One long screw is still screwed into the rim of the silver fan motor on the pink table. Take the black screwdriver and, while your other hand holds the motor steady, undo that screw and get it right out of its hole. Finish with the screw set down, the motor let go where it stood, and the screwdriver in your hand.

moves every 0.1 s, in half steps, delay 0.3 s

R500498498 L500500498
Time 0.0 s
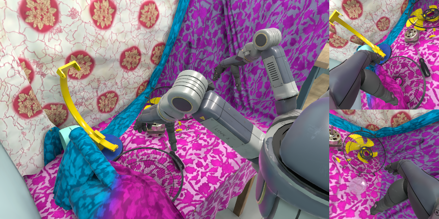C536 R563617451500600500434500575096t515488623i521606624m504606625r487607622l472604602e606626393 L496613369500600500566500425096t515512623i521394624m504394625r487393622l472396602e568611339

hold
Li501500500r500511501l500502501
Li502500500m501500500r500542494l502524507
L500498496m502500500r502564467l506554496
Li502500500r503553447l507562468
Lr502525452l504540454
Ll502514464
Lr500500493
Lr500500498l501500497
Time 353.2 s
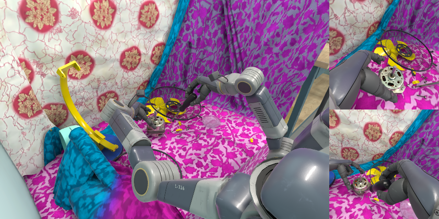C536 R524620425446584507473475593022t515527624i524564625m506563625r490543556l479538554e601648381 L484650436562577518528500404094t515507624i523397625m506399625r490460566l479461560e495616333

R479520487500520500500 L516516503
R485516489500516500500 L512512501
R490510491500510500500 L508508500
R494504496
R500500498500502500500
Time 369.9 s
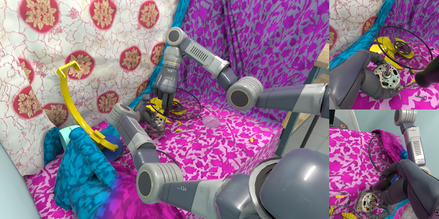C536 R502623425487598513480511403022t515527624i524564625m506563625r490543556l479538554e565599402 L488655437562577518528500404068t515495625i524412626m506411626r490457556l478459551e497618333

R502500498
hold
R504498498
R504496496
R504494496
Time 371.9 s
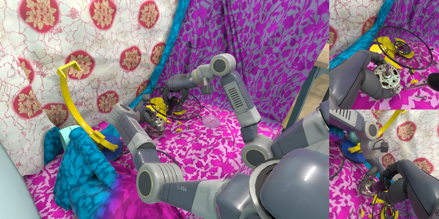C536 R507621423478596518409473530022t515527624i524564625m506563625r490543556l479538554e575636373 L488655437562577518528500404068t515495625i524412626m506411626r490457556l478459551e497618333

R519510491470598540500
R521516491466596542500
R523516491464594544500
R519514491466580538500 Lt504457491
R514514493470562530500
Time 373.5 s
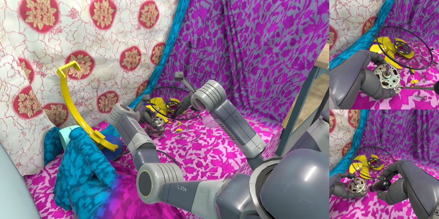C536 R515627420450583526544499590022t515527624i524564625m506563625r490543556l479538554e576639350 L488655437562577518528500404068t516495625i524412626m506411626r490457556l478459551e497618333

R500500494
R502498496
R504498502
R504500500
R500500496
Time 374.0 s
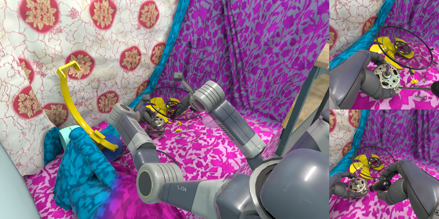C536 R514627420450583526544499590022t515527624i524564625m506563625r490543556l479538554e576639350 L488655437562577518528500404068t516495625i524412626m506411626r490457556l478459551e497618333

R502498498
R504498502
R504500500
R500500496
R500498498
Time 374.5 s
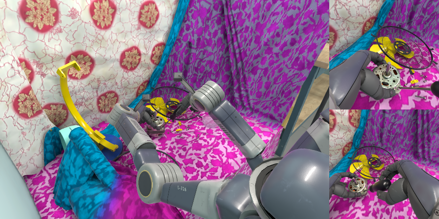C536 R514627420450583526544499590022t515527624i524564625m506563625r490543556l479538554e576639350 L488655437562577518528500404068t516495625i524412626m506411626r490457556l478459551e497618333

R504498502
R504498500
R500500496
R500500496
R504498502
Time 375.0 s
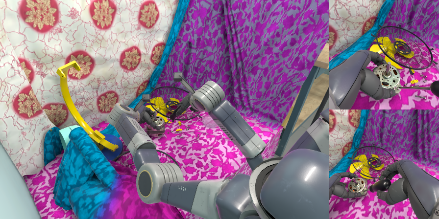C536 R514628420451583526544499590022t515527624i524564625m506563625r490543556l479538554e576639350 L488655437562577518528500404068t516495625i524412626m506411626r490457556l478459551e497618333

R504498502
R500500496
R502500496
R506498502
R504498502
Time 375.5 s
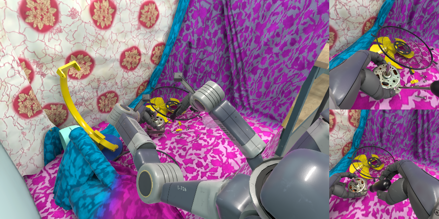C536 R514628420450583526544499590022t515527624i524564625m506563625r490543556l479538554e576639350 L488655437562577518528500404068t516495625i524412626m506411626r490457556l478459551e497618333

R500500496
R500500496
R504500502
hold
R502498500
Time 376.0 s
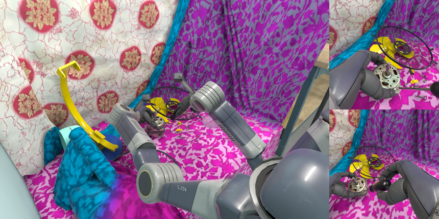C536 R514628420450583526544499590022t515527624i524564625m506563625r490543556l479538554e576639350 L488655437562577518528500404068t516495625i524412626m506411626r490457556l478459551e497618333

R492492504494500492500
R479486509487502479500
R475484513481508477500
R477486515479514479500 Lt503458492m500523495
R479488515479522483500
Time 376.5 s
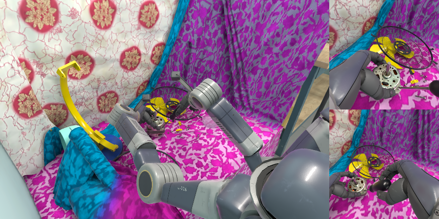C536 R513627421455586523545499590022t515527624i524564625m506563625r490543556l479538554e574638351 L488655437562577518528500404068t516495625i524412626m506411626r490457556l478459551e497618333

R481490513479528487500
R488492507482530493500
R494496504488530497500e471446508
R498498502496508498500e487472487
R500498500506476496500
